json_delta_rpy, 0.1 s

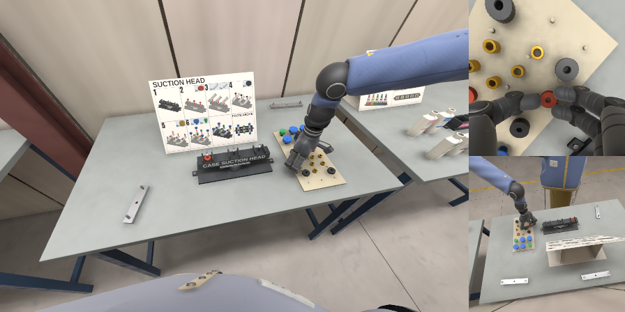R 611 -183 9, 0 -1 -100, -80 59 -1, 15, tips 0 -20 158, 15 18 159, -15 18 159. Base. Camera 133 7 575, 65 11 -76, 16 -99 0

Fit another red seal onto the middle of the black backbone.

{"arm": {"grip": 0.00}}
